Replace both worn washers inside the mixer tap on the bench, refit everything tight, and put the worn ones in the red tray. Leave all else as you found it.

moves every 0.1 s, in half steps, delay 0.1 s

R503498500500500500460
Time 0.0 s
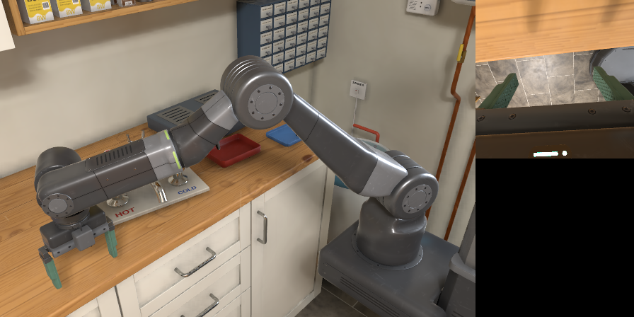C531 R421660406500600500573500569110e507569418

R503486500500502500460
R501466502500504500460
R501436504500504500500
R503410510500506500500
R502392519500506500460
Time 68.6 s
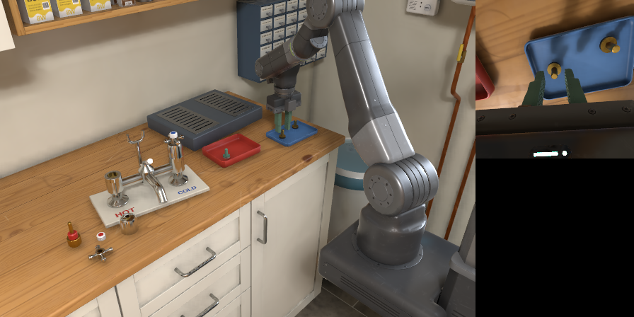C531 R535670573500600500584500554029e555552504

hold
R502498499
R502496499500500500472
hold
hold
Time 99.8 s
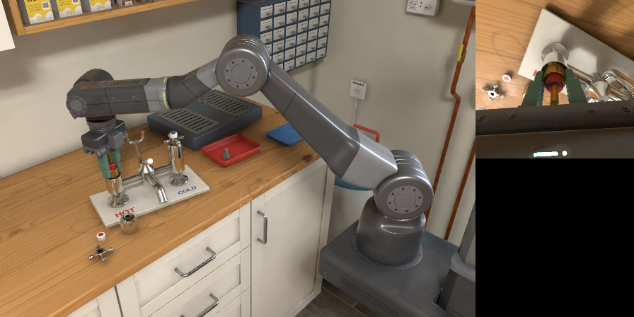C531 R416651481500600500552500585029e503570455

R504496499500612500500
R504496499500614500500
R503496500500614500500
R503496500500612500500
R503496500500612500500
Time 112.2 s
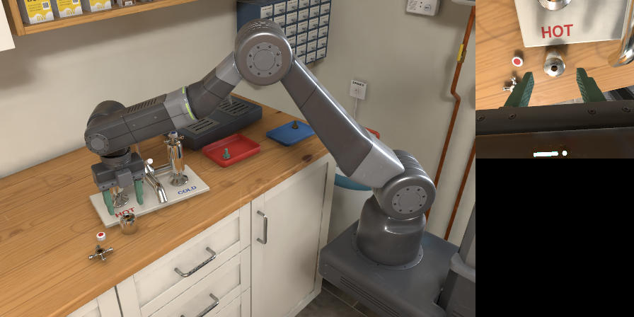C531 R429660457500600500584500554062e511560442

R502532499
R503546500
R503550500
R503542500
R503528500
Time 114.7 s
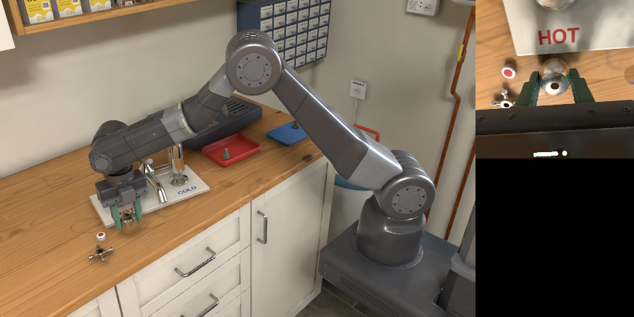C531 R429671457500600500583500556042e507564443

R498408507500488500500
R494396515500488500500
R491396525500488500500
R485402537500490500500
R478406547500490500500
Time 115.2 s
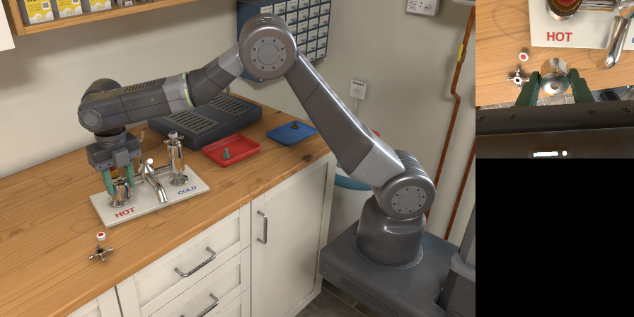C531 R427646461500600500576500565042e513558444

R469416559500488500500
R466428567500488500500
R466450567500488500500
R471470558500488500500
R482494539500490500500
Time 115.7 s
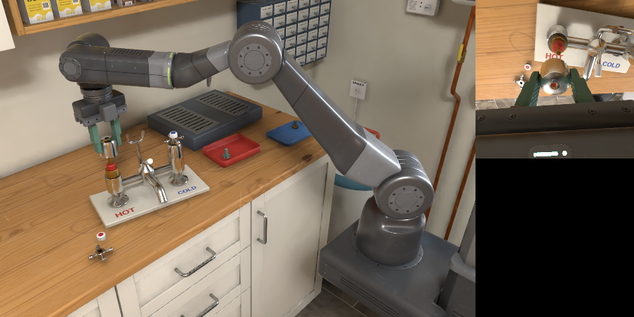C531 R418628477500600499569500572042e508563452

R493512520501490502500
R499512508
R501504502
R503500500500500500500
hold
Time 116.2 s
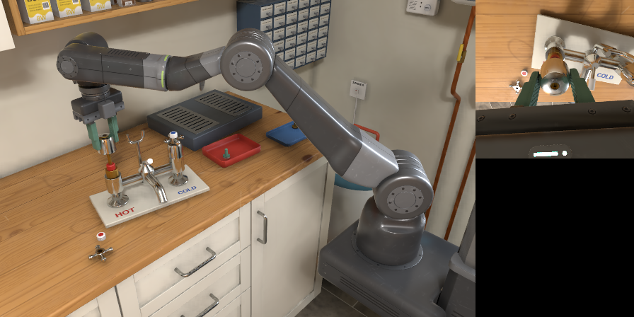C531 R416630481500600500565500576042e505567454

R503500500
R504514499
R504532499
R503546500
R502550499
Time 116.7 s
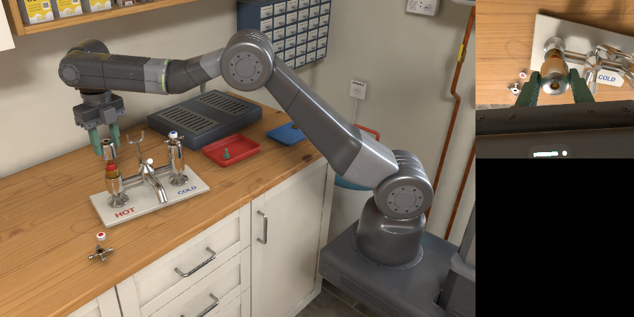C531 R416635481500600500565500576042e505567454

R503540500500510500500
R504528499500520500500
R504522499500526500500
R503522500501528502500
R503522500501528502500
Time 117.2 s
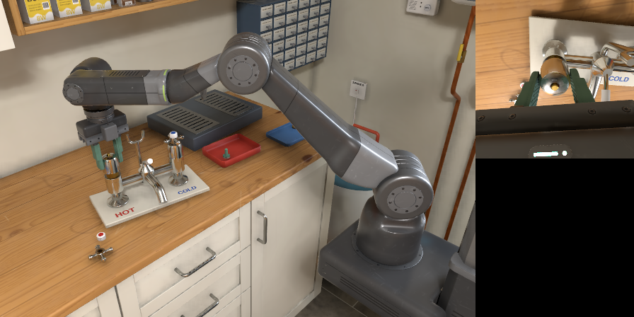C531 R416645481500600500575500566042e503569455

R503520500500524500500
R503512500500516500500
R503502500
hold
hold
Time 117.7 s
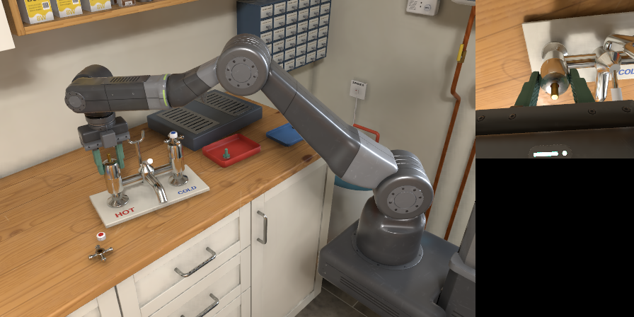C531 R416648481500600500584500554042e503570455

R503500500500500500520
hold
hold
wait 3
R504486499
R503468500
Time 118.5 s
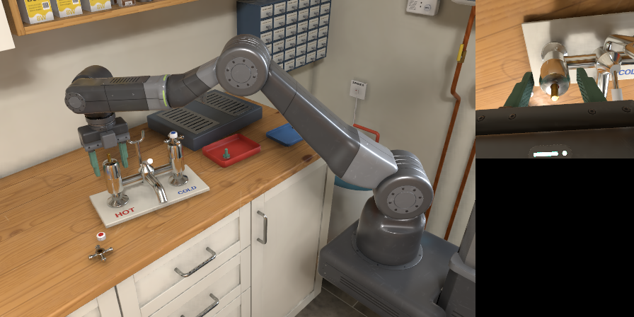C531 R416649481500600500584500554062e503570455

R502448496
R503436490
R505446474500500500515
R507470450
R507502424
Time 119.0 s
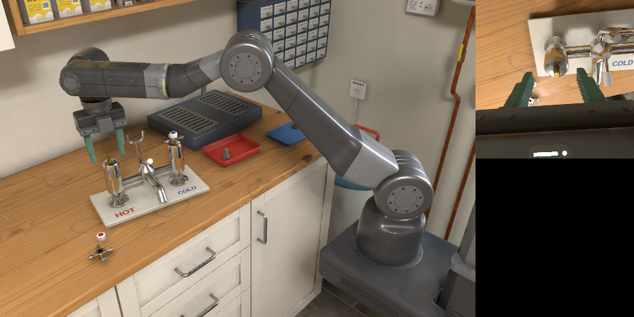C531 R416637479500600500584500554062e505567453

R507528407
R507546404
R507554407
R508558408
R507560411
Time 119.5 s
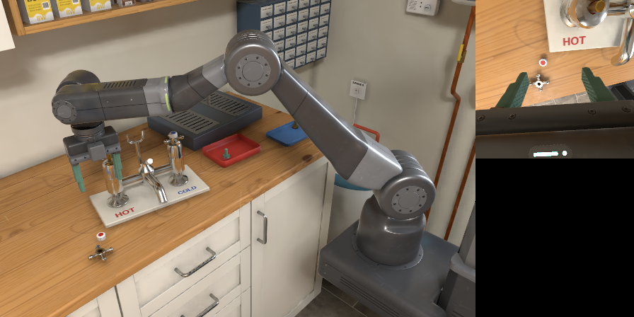C531 R417645456500600501584499554077e506565442

R507564417
R506568425
R506564442
R504548466
R505530486
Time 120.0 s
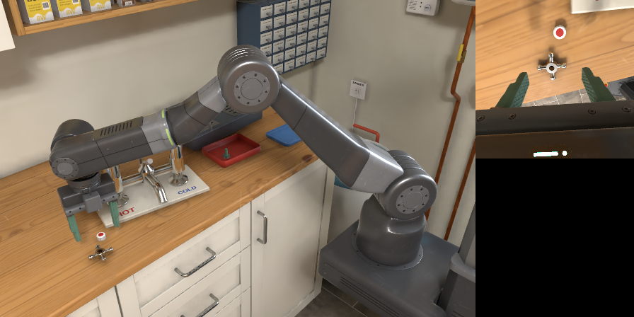C531 R418662435500600501584499554077e504569431

R504512495
hold
hold
hold
R501520502
R501540502
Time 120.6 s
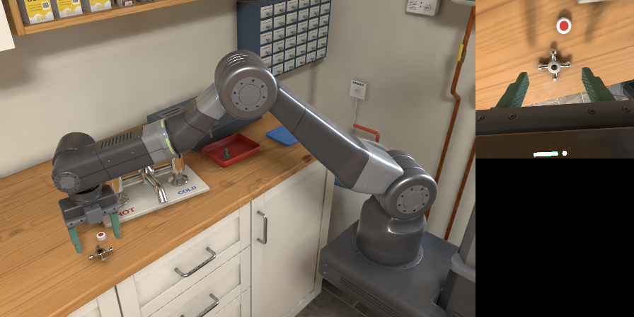C531 R418667433500600500584500554077e503570430

R501546502
R503534500
R503518500
R503504500
hold
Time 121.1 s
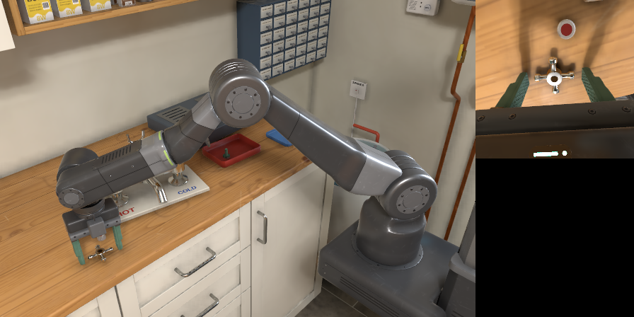C531 R418676433500600500584500554077e500574430

R503496500500500500460
R503498500500500500460
R503498500500500500460
hold
R502498499498500501460
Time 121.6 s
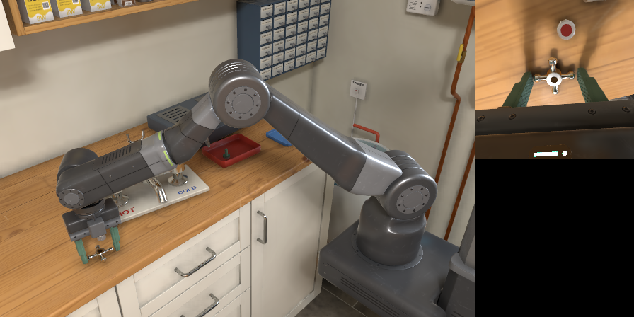C531 R418676433500600500584499554059e500574430

R502498499498500501490
R503498500500500500490
R503498500500500500490
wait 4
R503480500500498500500
R504458502500496500500
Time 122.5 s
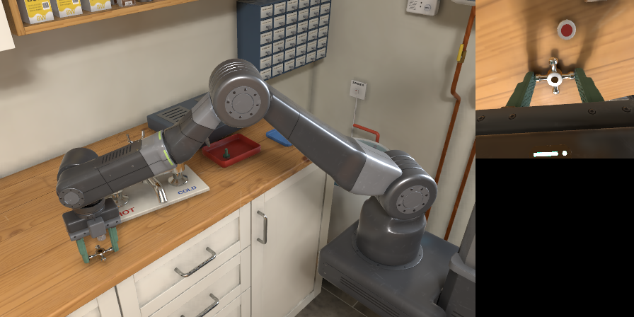C531 R418676433500600500584500554058e500574430

R501432512501494502500
R501414524500490500500
R502408542500488500500
R500410556500490500500
R500420568500490500500
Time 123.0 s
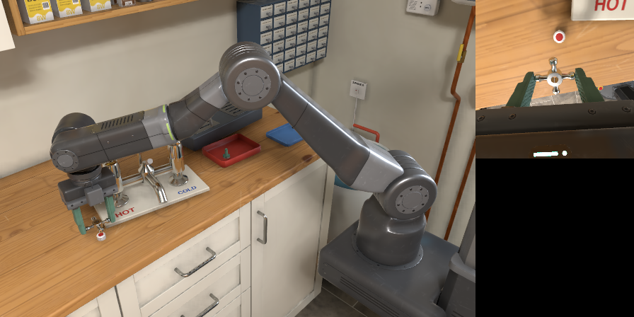C531 R418656440500600500580500560058e505567433

R498428577500488500500
R499434584500488500500
R500438588502490499500
R499444591502490499500
R498448590500490500500
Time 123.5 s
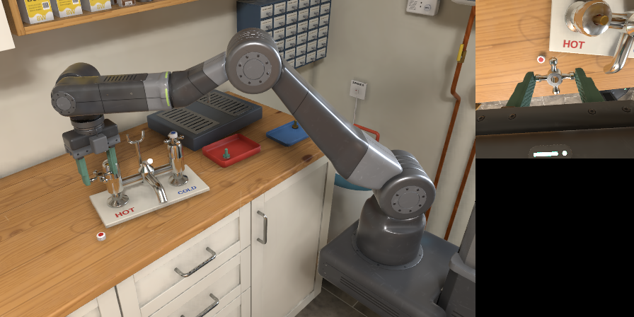C531 R417638462500600500573500568058e507564444

R499460587500490500500
R500474578501488502500
R500494553501488502500
R502510529500490500500
R503512510
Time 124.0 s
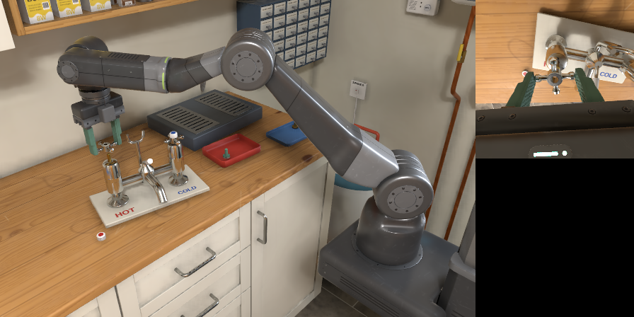C531 R416632480500600500566500575058e505567454

R502502503
hold
hold
R504504499500508500500
R504510499500516500500
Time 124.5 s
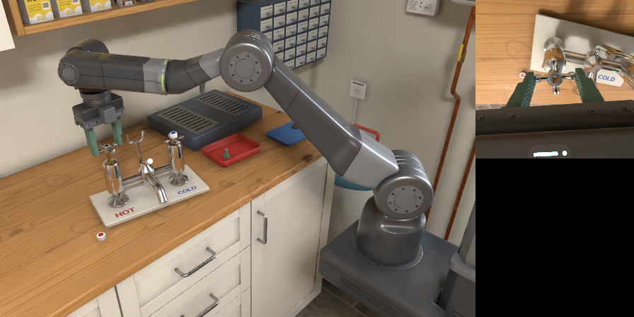C531 R416633481500600500565500576058e505568454

R504514499500520500500
R504516499501520502500
R503516500501520502500
R503516500500520500500
R503516500500520500500
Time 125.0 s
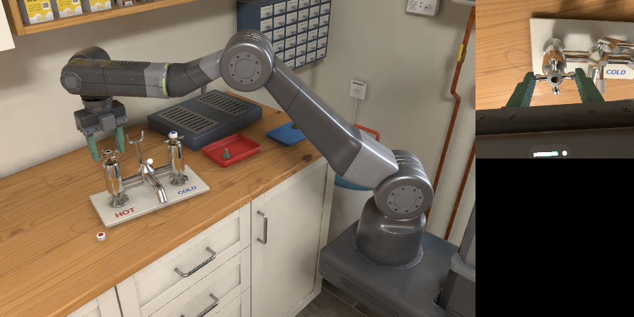C531 R416638481500600500578500563058e505567454

R503514500500518500500
R503506500
R503502500500504500500
hold
hold
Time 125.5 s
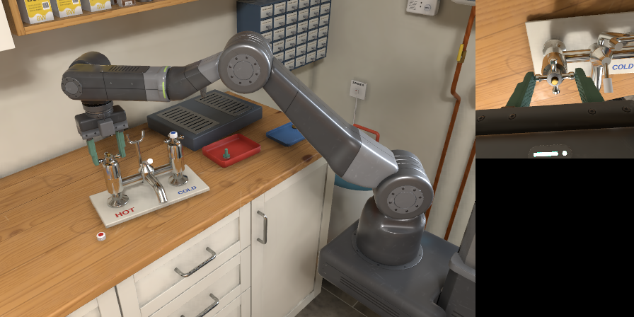C531 R416640481500600500584500554058e504568454

R504500499500500500519
hold
hold
hold
R503494500
R503476500
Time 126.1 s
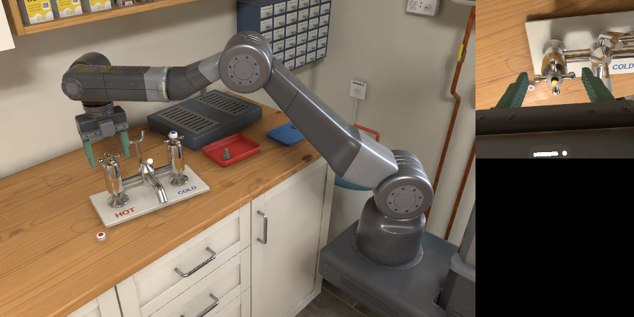C531 R416641481500600500584499554077e504568454

R502456496498500501462
R502444483
R502448466
R498478438
R495516415
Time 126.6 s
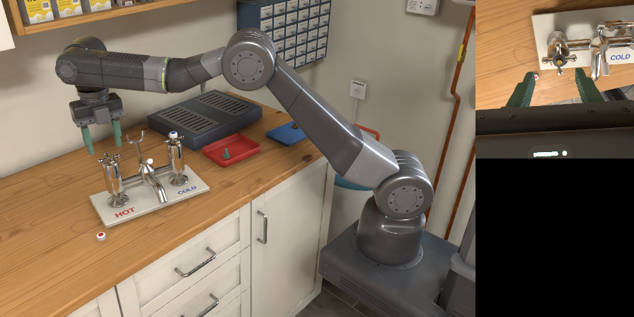C531 R416630476500600500584500554048e505566453

R495546405
R496564410
R499582423
R499594440
R501598459
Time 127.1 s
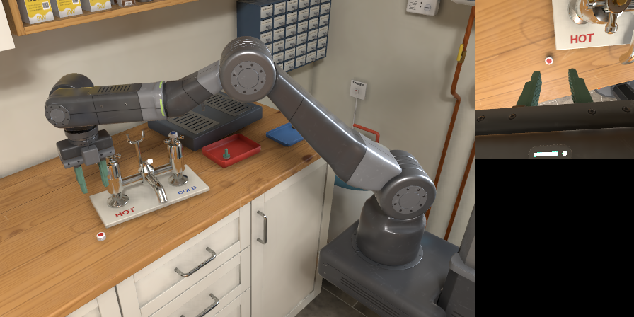C531 R414647454500600500584500554039e504567442

R501596474
R503578488
R504552495
R503524498
hold
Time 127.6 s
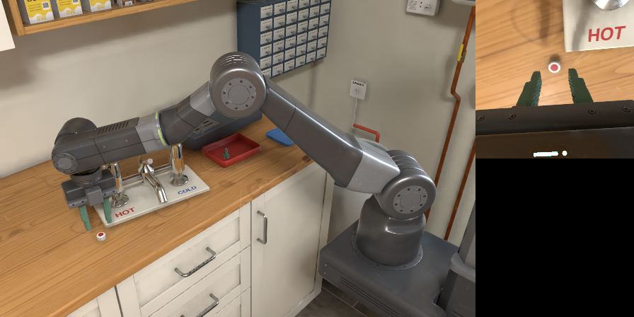C531 R414667449500600500584500554039e499574438

hold
hold
R503518500
R503536500
R503540500
R501530502
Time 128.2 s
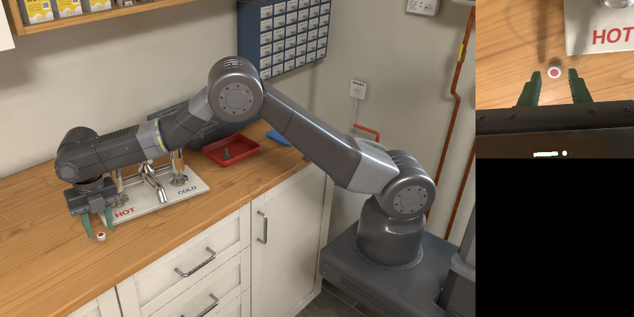C531 R414673448500600500584500554039e498576438

R503516500
hold
hold
R503498500500500500461
R503498500
hold
